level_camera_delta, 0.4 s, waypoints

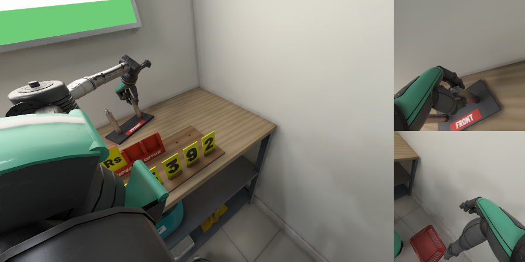R 339 93 -174, 0 100 -1, 61 0 79, 96, tips 15 -12 123, 21 106 124, 4 106 125, -13 107 122, -28 104 102. L -357 364 682, 0 100 0, 85 0 -52, 17, tips 15 -31 124, 24 -63 125, 6 -63 124, -10 -40 60, -21 -39 53. Base. Head 48 36. Camera 480, -6 65 76, 100 10 0

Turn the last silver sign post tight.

R501500500500501500500 L499498501501596500485t502475490i498512496m500510495r500499497l500499498 B500500500 E499499
